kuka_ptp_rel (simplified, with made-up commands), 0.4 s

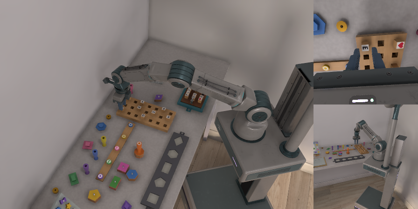R joints 15 61 -30 72 31 55 -15, 603 -329 66, -1 -1 -100, -57 -82 1, 28. Torso joints 577. Base. Camera 772 821 1413, -19 -63 -75, -97 24 5

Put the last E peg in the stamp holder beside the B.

PTP_REL {A1 0.13, A2 1.51, A3 0.32, A4 -0.41, A5 0.61, A6 -1.02, A7 1.25}
